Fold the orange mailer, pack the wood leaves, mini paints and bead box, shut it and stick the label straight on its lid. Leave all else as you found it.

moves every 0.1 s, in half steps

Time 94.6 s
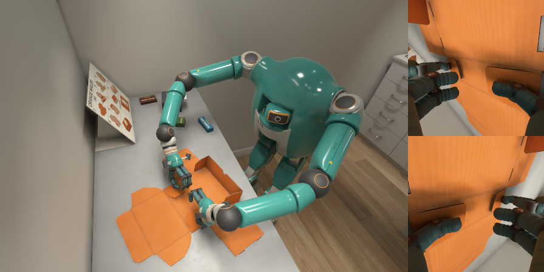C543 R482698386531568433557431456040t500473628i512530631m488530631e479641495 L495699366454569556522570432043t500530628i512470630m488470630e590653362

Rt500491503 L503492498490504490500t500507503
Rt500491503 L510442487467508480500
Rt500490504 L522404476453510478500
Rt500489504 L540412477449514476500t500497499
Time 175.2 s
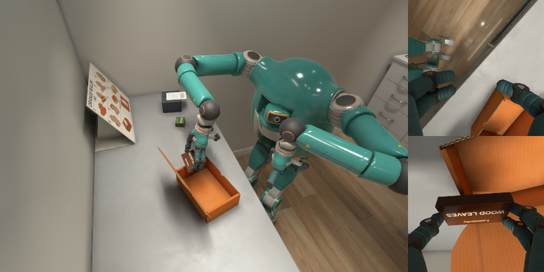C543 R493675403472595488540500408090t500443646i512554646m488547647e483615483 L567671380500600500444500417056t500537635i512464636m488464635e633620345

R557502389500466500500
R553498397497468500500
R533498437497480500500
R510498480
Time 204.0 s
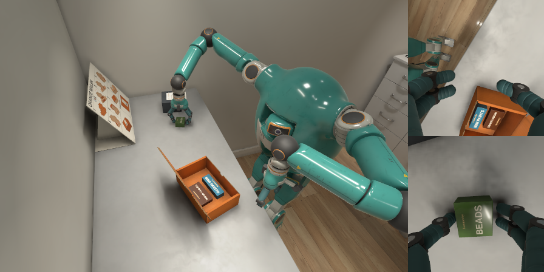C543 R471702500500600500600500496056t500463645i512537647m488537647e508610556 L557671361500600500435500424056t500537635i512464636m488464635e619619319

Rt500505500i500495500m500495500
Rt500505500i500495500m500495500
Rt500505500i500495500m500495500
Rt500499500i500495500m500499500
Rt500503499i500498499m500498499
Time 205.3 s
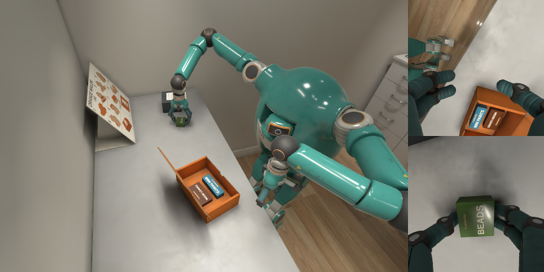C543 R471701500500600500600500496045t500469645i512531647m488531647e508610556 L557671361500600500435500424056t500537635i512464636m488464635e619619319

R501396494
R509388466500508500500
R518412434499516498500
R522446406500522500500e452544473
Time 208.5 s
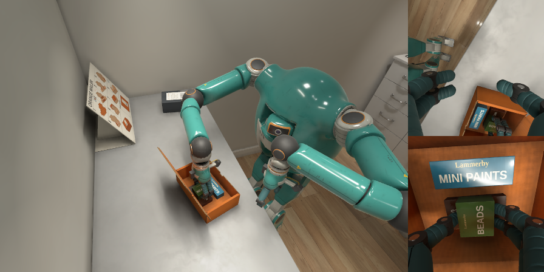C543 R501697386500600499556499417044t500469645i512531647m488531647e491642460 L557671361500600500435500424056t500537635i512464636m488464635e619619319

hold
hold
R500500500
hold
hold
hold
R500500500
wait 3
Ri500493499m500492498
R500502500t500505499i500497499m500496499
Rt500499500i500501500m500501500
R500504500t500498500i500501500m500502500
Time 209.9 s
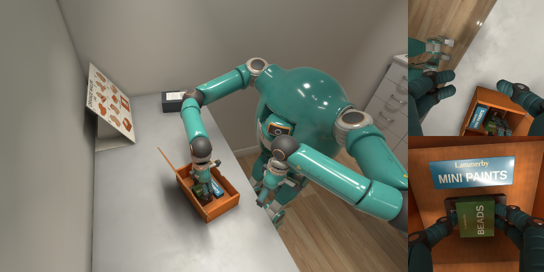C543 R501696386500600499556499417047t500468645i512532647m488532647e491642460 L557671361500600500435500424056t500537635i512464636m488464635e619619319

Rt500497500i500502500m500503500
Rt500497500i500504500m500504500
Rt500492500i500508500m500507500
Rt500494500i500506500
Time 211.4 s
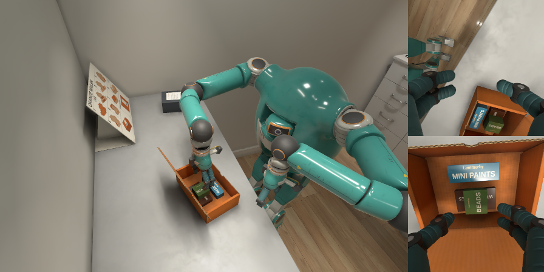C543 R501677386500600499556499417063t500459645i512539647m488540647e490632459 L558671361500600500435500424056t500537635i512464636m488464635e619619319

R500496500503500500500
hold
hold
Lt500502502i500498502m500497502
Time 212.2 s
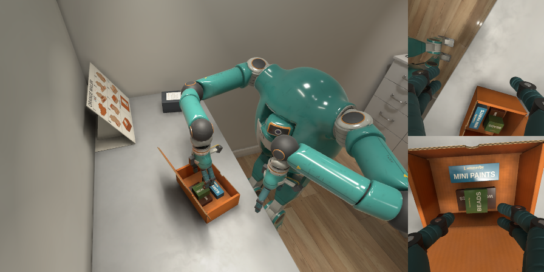C543 R501677386500600500556500417063t500459645i512539647m488540647e490632458 L557671361500600500435500424104t500560646i512439647m488439647e619619319

Li500487500m500487500
Lt500507499
hold
Rt500501500i500499500m500499500 Lt500501500i500501500m500501500
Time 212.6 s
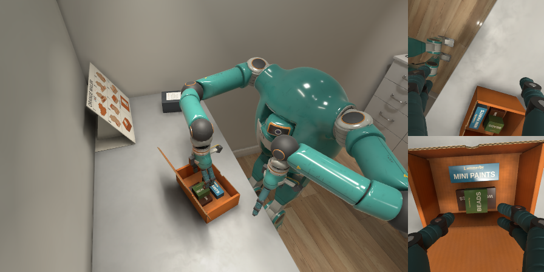C543 R501677386500600500556500417063t500459645i512539647m488540647e490632458 L557671361500600500435500424126t500575646i512426647m488426647e619619319

R504466495498480504500t500509500i500491500m500491500 L478496484516500511500t500488500i500509500m500509500
R509414488498450511500t500503500i500498500m500498500e506424488 L443488455539502528500i500512500m500512500
R512380483499430516500t500506499i500495499m500495499e512390486 L423482435553504540500t500490499i500511499m500511499
R514374482499424516500t500505500i500495500m500495500e519390488 L417480430557504545500t500493499i500510499m500510499
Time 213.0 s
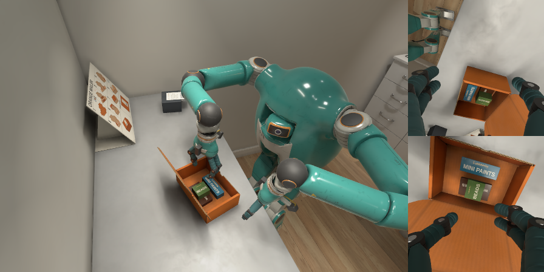C543 R503658383492600497583505444051t500465645i512534646m488534646e492618456 L545668352479593529433508427106t500562646i512440647m488440647e628622319

R501386482498424514500e520414490 L411482429558502547500t500494500i500511500m500511500
R485396476498424514500t500500501i500500501m500499500 L408482429557502545500t500494500i500512500m500512500
R457424467499424516500t500504500i500497500m500497500 L408492432551500544500t500494500i500512500m500512500
R426454456499424516500t500501500i500499500m500499500 L405500434546498541500t500493500i500512500m500512500
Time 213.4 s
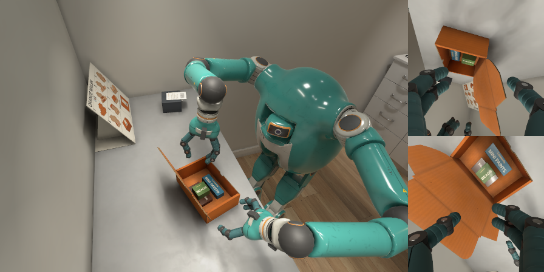C543 R497638377484598489599516498044t500470646i512530647m488530647e496604454 L525664337453563562428514432084t500554646i512454647m488454647e626635319

R407474450499426516500t500505499i500496499m500496499 L404510440538498534500t500492500i500512500m500512500e416566518
R404480452498428517500t500500499i500499500m500499500 L407518447529496528500t500492500i500512500m500512500e404548525
R421496462498436514500t500499500 L423518461520496520500t500491500i500512500m500512500
R454532479498454511500 L460510483510496510500t500491500i500511500m500511500
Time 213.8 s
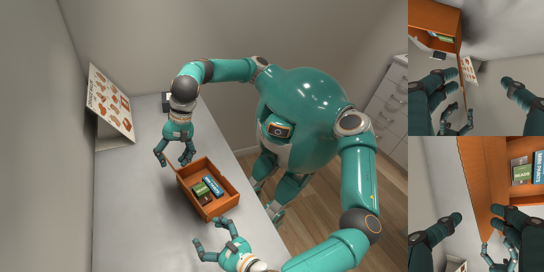C543 R479636367482596480586525544041t500470645i512529647m488529646e500603449 L507667327443540571427514433059t500544646i512468647m488468647e606646324

R484564495499472508500 L489504496t500491500i500505500m500505500
R505566506498486504500 Lt500489500i500505500m500505500
R514550509 Lt500488500
R509526506 Lt500498500
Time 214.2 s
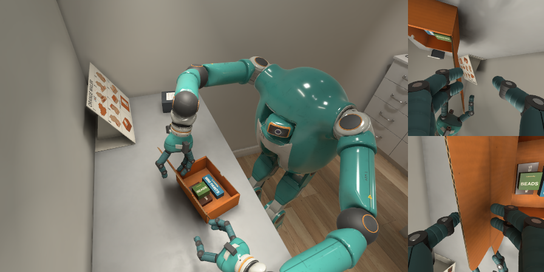C543 R480648368482596477581528552042t500470645i512529647m488529647e495610453 L507667327442540571427514433041t500532646i512474647m488474647e605647324

Lt500491498i500509498m500509498
R500500500 Lt500498500i500501500m500501500
Lt500489498i500506499m500506499
R501506502502500496500t500505500i500495500m500495500 Lt500499501i500496501m500496501
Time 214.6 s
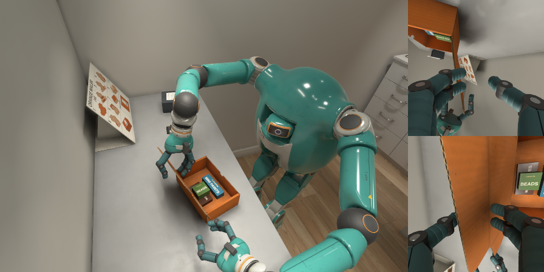C543 R480648368482596477581528551042t500470645i512529647m488529647e494611454 L507667327442540571428514432032t500527645i512478646m488478646e605647324

R505518504507498490500
R508528504512498483500t500505500i500495500m500495500 Lt500503501
R507530502514498479500t500505500i500495500m500495500 L500500500
R505524504513498480500t500505500i500495500m500495500
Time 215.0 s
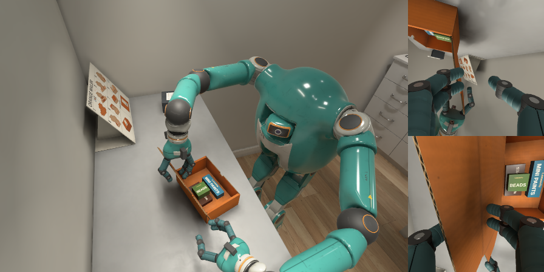C543 R482654369495599486583512555029t500477645i512522647m488523646e497613450 L507667327442540571428514433035t500527646i512474647m488475647e605647324

R502516503509500486500t500505500i500495500m500495500
R501508502506500491500t500505500i500495500m500495500
Rt500505500i500495500m500495500
R500500500t500505500i500495500m500495500
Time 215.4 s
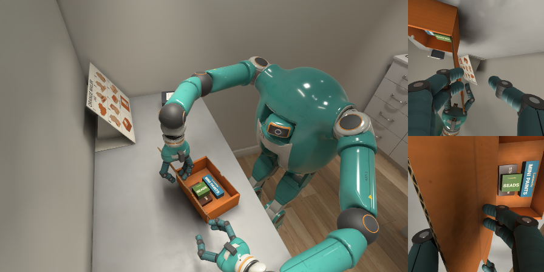C543 R482656369501599490583505555017t500483645i512517647m488517647e499614446 L507667327442540571428514432036t500527646i512474647m488474647e605647324

Rt500505500i500495500m500495500
Rt500505500i500494500m500495500
R500502500t500505500i500494500m500495500
Rt500505500i500499500m500495500
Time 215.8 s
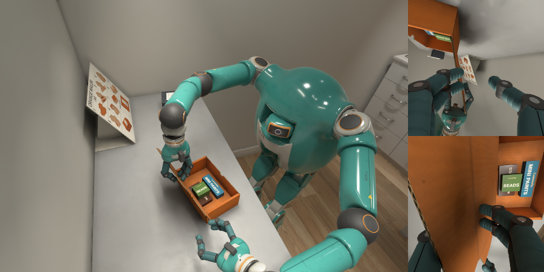C543 R482656369501599490583505555006t500489645i512512647m488512647e499614446 L507667327442540571428514432036t500527646i512474647m488474647e605647324

Rt500501500i500498499m500499500
Rt500505497i500493497m500495497
Rt500513493i500486494m500488494
Rt500519490i500481492m500483492
Rt500517491i500483492m500485493
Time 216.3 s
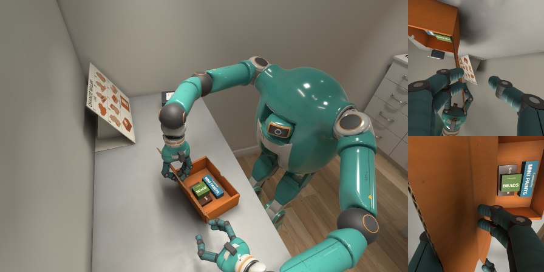C543 R482656370501599490583505555000t500492644i512509646m488509645e499614446 L507667327442540571428514432036t500527646i512474647m488474647e605647324

Ri500483492m500485493
Rt500517491
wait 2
R504500502498500504500
R514502509494500509500
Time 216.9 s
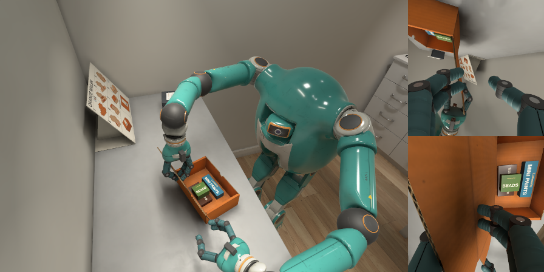C543 R483656370499599489583507555000t500492644i512509646m488508645e499614447 L507667327442540571428514433036t500527646i512474647m488474647e605647324

R526506518489502516500
R531510521489502518500
R526516518491502514500
R514524509
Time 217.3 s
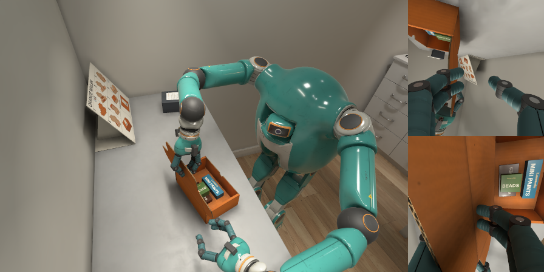C543 R488655373488597481582521553000t500492644i512507645m488507644e492615457 L507667327442540571428514432036t500527646i512474647m488474647e605647324

Ri500486494m500488495
R500524500
hold
R500522500501500502500
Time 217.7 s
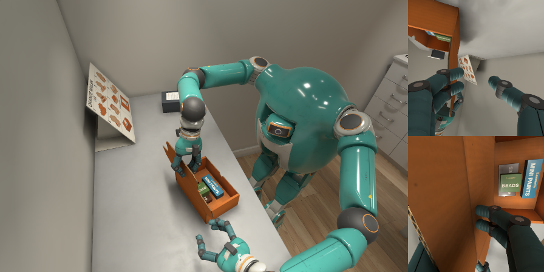C543 R488655373488597481583521553000t500491644i512506644m488506644e492616457 L507667327442540571428514432036t500527646i512474647m488474647e605647324

hold
hold
L470500530502500496500
R500524500 L451502557505500494500
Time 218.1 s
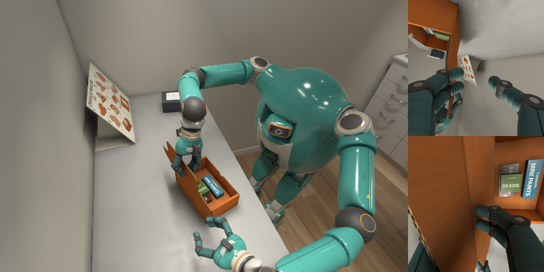C543 R488655373487597481583521552000t500491644i512506644m488506644e491616457 L503667332443540571428516433036t500527646i512474647m488474647e603647325

L477498553
L523494530e544502485
L540492530500500500500e560498480
L533492540
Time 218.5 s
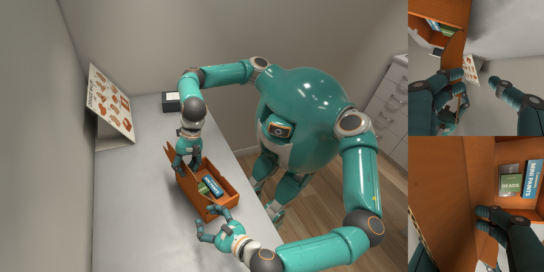C543 R489655374487597481582521552000t500491644i512506644m488506643e491616457 L507666340443540572428517433034t500527646i512474647m488477646e608648323

L515494549m500496500
L499494551
L488496547m500495501
L480498543m500495501
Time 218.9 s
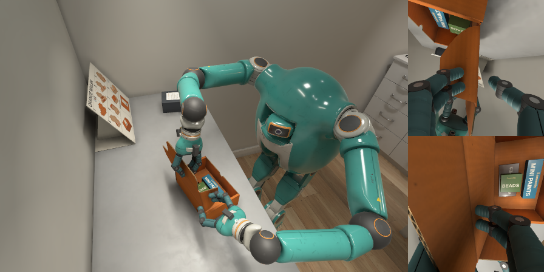C543 R488655373487597481583521552000t500491644i512506644m488506643e491616457 L507665350443540572428517433034t500527646i512474647m488477646e613649323

L473500538
L471500532m500494502
L479500519m500495502
Lm500497501
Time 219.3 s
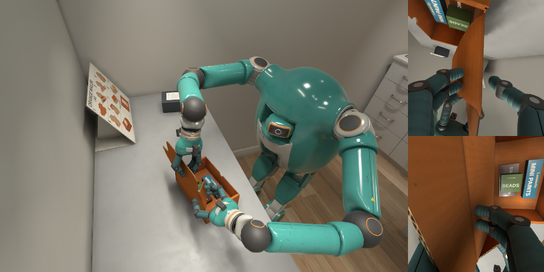C543 R488655373487597480583521552000t500491645i512506644m488506643e491616457 L502665356443540572428517433037t500527646i512474647m488471647e609650324

Lm500499500
Lm500501500
hold
L497500500t500495500i500504500m500500499
L497500510t500494500i500505500m500501500
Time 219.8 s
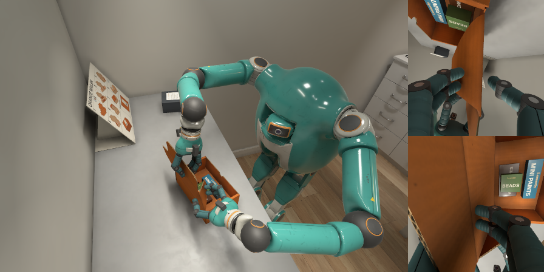C543 R488655373487597481583521552000t500490645i512506644m488506643e491616457 L502665356443540572428517433035t500525646i512476647m488470647e609650324

L496500518t500494500i500505500m500501500e500492497
L492502516t500494500i500505500m500501500
L487502510t500494500i500505500
L483502508t500499500i500505500
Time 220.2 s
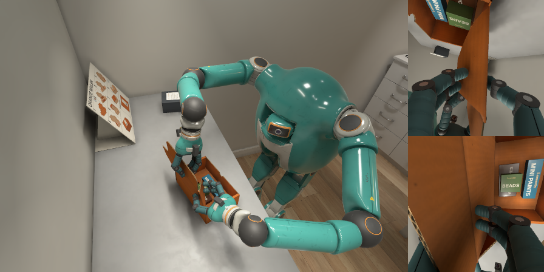C543 R488655373487597481583521552000t500490645i512506644m488506643e491616457 L501665359443540572428517433025t500518646i512481647m488471647e608649324

L483502508t500495498i500504499m500505499
L485502506
L485502506t500494498i500504499m500506499
L486502505
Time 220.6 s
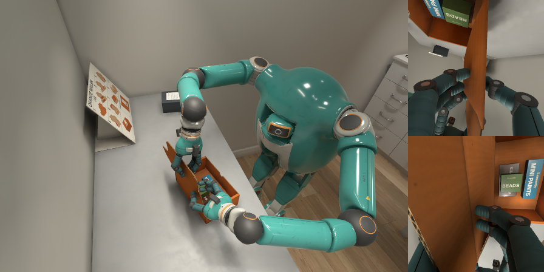C543 R488655373487597481583521552000t500490645i512506644m488506643e491616457 L498665361443540572428517433016t500513644i512484646m488476646e605650325

L488502504
R500524500 L491502502t500497499i500503499m500503499
L493502500t500497499i500504499
Lt500496499i500505499m500503500
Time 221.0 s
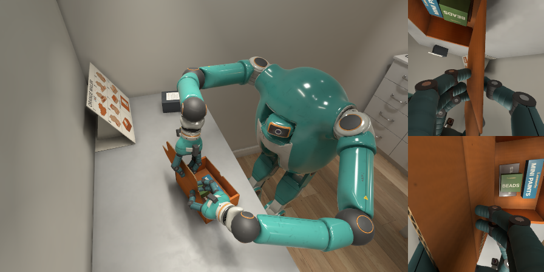C543 R488655373487597480583521552000t500490645i512506644m488506643e491616457 L497665361443540572428517433011t500510643i512486645m488479645e604650325

L497502500t500496499i500505499m500503500
Lt500496499i500505499m500504500
Lt500495498i500506498m500504499
Lt500494498i500508498m500504499
Lt500493497m500504499
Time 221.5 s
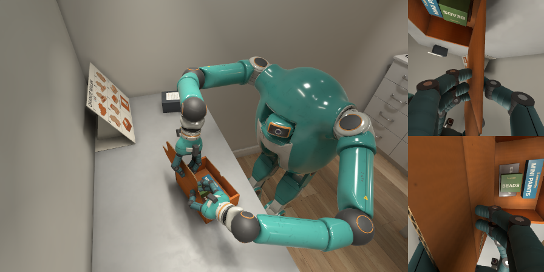C543 R488655373487597481582521552000t500490645i512506644m488506643e491616457 L497665361443540572428517433006t500509643i512488646m488484645e604650325

Lt500492497i500509497m500504499
Lt500491496i500510496m500504499
Lt500490496i500511496m500504499
Lt500489495i500512496m500505498
Lt500488495
Lt500487494i500513495m500506498
L497508500i500514495m500507498
L497514500t500486493i500515494m500508498
L497518500t500485492i500516493m500509497
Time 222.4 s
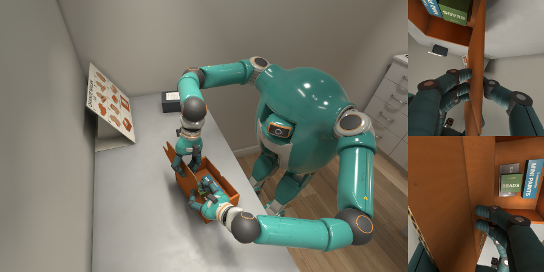C543 R488655373487597480582521552000t500490645i512506644m488506643e491616457 L497665361443539572428517433004t500507643i512488646m488485645e604650325

L497520500i500517493
R500526500 L497522500t500484492m500510497
Lt500483491i500518492m500510496
hold
R497526500 Lt500482490i500519492m500512496
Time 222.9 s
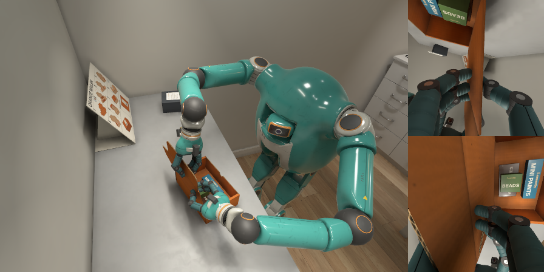C543 R489655374487597480582522552000t500490645i512505644m488505643e491616457 L497665361443539572428517433004t500507643i512488646m488485645e604651326

R496502498500500500500t500515492i500491496m500492497
R502502499t500505498i500497499m500497499 L498524501t500481489i500521491m500513495
R506504501500500500500t500499500i500501500m500501500
R506500501t500498500i500502500m500502500 Lt500480488m500514494
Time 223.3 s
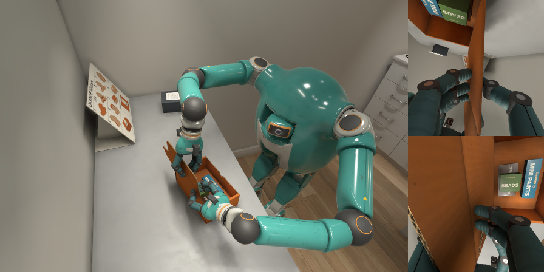C543 R489655374487597481583521552000t500488645i512506644m488506644e491616457 L497665361443539572427517433003t500507643i512488646m488485645e604651326

R500492503500498497500t500498499i500504500m500504500 Lt500479488m500515494
R478468511503498490500t500497499i500505500m500505500
R453448528502498483500t500488500i500514502m500514502 L497526500
R437456560493498480500t500485500i500515502m500515502
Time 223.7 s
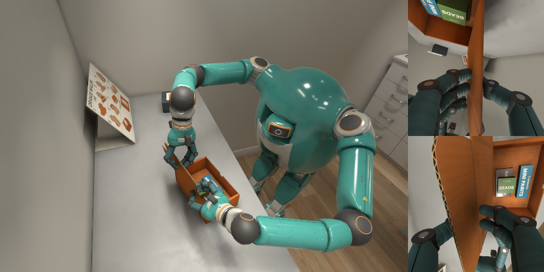C543 R485649377494598482583515553013t500482645i512512645m488512644e491613459 L496666361443539572428517433003t500507643i512488646m488486645e604651326

R429476589479498479500t500490500i500513502m500513502
R424490605466500475500t500497500e450538646
R426496604460502470500m500504501e464546648 L501528502
R437506573472508463500e483540593
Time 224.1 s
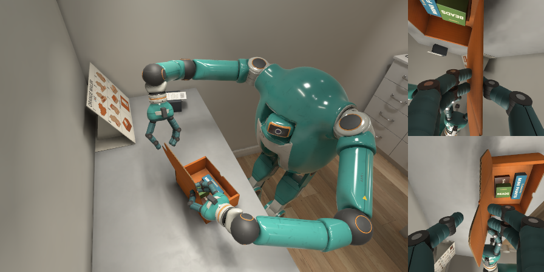C543 R468644400515589458586509550035t500473645i512525646m488525646e481620486 L496666361442539572428517433003t500507643i512488646m488486644e604651326

R449516541489514458500i500501500
R455518524496518455500
R451520522495518456500
R438538507478512464500
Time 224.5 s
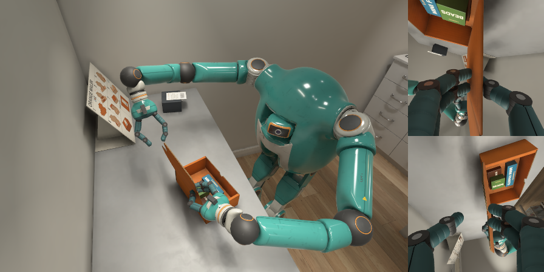C543 R458648405537578449590483540035t500473645i512526646m488525646e481626490 L496666361442538572428517433003t500507643i512488646m488486644e604651326

R434560492462510473500
R462584496460510480500
R497592510466508485500
R519570508480504493500
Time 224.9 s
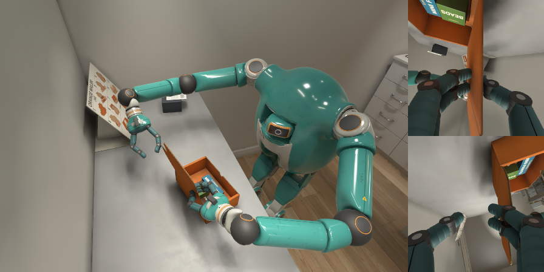C543 R452665405543556429590481539035t500473645i512526646m488525646e482643494 L496666361442538572428517433003t500507643i512488646m488486644e604651326

R527536499
R530512507m500501500e506510541
R535502523
R544494525
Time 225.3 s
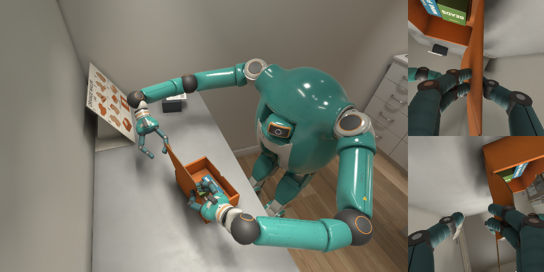C543 R459666407542555428590482539034t500473645i512526646m488524646e483647504 L496666361443538572427517433003t500507643i512488646m488486644e604651326

R551492511m500503501
R551492491m500504501
R546496478m500505501
R537498469
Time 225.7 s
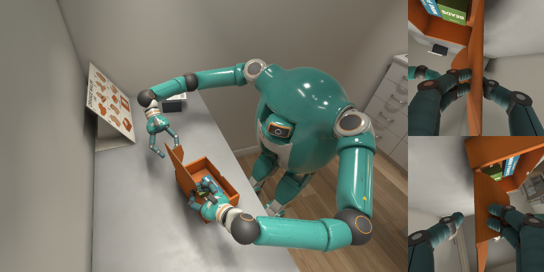C543 R470665406542555428590482539034t500473645i512526646m488523646e484649510 L496666361443538572427517433003t500507643i512488646m488486644e604651326

R531500464m500506501
R525502461m500507502
R519502463m500507502e497498480
R508502474
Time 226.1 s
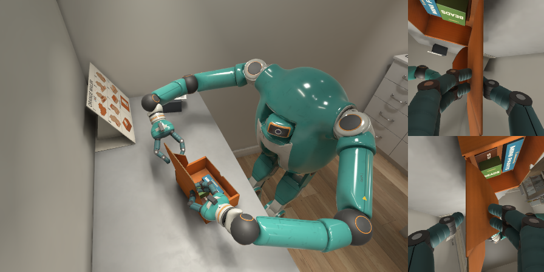C543 R475665399543555428590482539037t500473645i512526646m488529647e484650506 L496666361442538572428517433003t500507643i512488646m488486644e604651326

hold
R498502497
Rm500499500
hold
R499502498m500498499
R504502495t500504500i500495500m500499499
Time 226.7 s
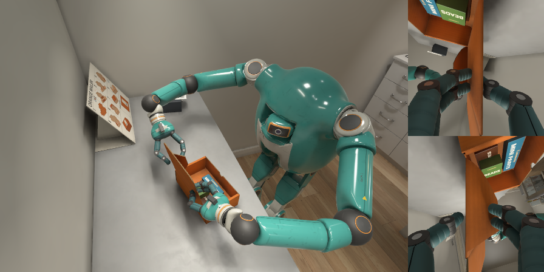C543 R476665398543555428590482539037t500473645i512526646m488529647e484649505 L496666361442538572428517433003t500507643i512488646m488486644e604651326

R513500490m500499499
R515500486t500504500i500495500
R508502484t500499500i500495500
R504504482i500495500
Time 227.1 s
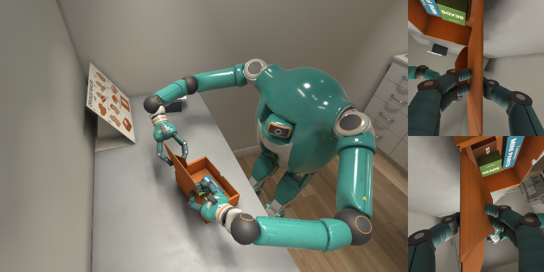C543 R478665396543555428590482539032t500475645i512519646m488529646e484650504 L496666361442538572428517433003t500507643i512488646m488486644e604651326

R501504482i500495500
R500504483i500499500m500500501
R498502484t500506499i500497499m500496500
R499502486m500496499
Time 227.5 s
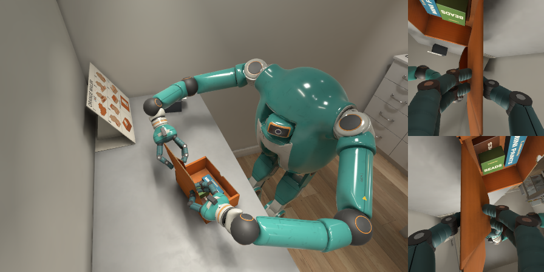C543 R478665393543555428590481539027t500477645i512517646m488527647e483650501 L496666361442538572428517433003t500507643i512488646m488486644e604651326

R500502487
R499502488t500504499i500496499m500497499
Rm500497500
R499502496i500496500
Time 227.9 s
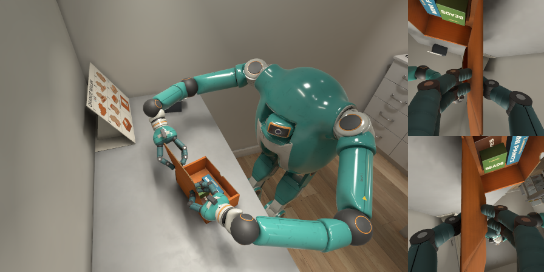C543 R479665391543555428590482539020t500482644i512515646m488524646e483650499 L496666361442538572428517433003t500507643i512488646m488486644e604651326

Rt500502500m500498500
Ri500496500m500498500
Rt500502500
Rt500502500i500496499m500498500
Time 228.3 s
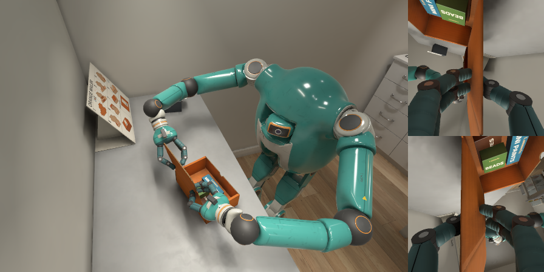C543 R479665391543555428590482539016t500484644i512512646m488522646e483650499 L496666361442538572428517433003t500507643i512488646m488486644e604651326

Rt500503500i500496499m500497500
Rt500504499i500495498m500497499
Rt500505498i500494498m500496499
Rt500506498i500493498m500496499
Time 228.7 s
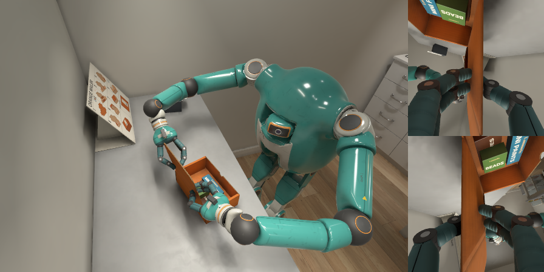C543 R479665391543555428590482539011t500486644i512511646m488518645e483650499 L496666361442538572428517433003t500507643i512488646m488486644e604651326

Rt500506498i500493498m500496499
Rt500507498i500493498
Rt500508497i500492497m500496499
Rt500509497i500492497m500496499
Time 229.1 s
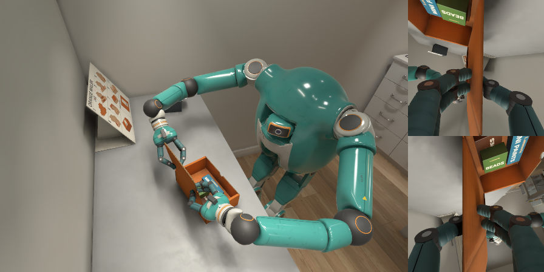C543 R479665391542555428590482539007t500487644i512509646m488515644e483650499 L496666361443538572428517433003t500507643i512488646m488486644e604651326

Ri500491497
Rt500510496i500490496m500496499
Rt500511495i500489496m500496499
Rt500512495i500489496m500495499
Rt500513494i500488495
Rt500514494i500487495m500494499
Rt500515493i500486494m500494498
Rt500516493m500493498
R497502500t500508497i500493497m500497499 L502522503t500488494i500511496m500508497
R495502504t500500499i500501500m500501500 L505512504498500494500t500501500i500501500m500501500
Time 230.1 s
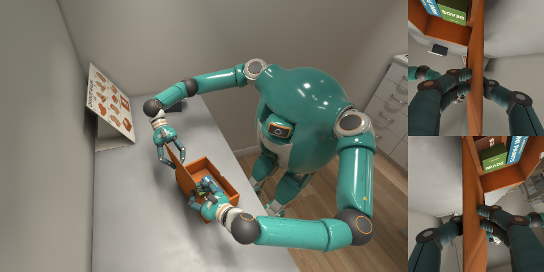C543 R479665391543555428590481540005t500488644i512508646m488512645e483650499 L497666361443539572428517433004t500508644i512488646m488486645e604651326

R483502528t500498500i500501500m500502500 L524506482t500501500i500499500m500499500
R460502566t500497500i500502500m500502500 L549504443t500502500i500497500m500497500
R446492584506508501500t500496500i500503500m500503500e502478559 L562504423508494494500t500502499i500495500m500496500e558494484
R440480576518518497500t500492500i500512500m500508500e496456548 L556522435521484481500t500510500i500491500m500491500e559498488
